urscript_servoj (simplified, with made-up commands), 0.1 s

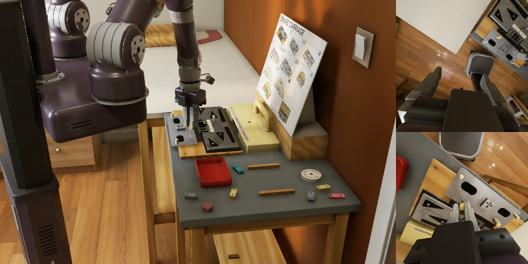R joints -38 56 16 88 0 19 -164, 391 65 71, 0 0 -100, -36 93 0, 15. L joints 32 12 19 116 0 33 -32, 335 361 279, 0 0 -100, 0 -100 0, 94. Torso joints 815. Base. Camera -260 -1066 688, 46 77 -45, 85 -52 -1
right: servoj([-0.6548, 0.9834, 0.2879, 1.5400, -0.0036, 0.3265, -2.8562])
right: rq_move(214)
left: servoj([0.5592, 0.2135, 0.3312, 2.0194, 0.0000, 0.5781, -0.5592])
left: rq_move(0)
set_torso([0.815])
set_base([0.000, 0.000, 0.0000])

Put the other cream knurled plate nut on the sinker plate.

right: servoj([-0.6569, 1.0235, 0.2927, 1.5109, -0.0039, 0.3113, -2.8534])
right: rq_move(230)
set_base([0.000, 0.000, -0.0001])
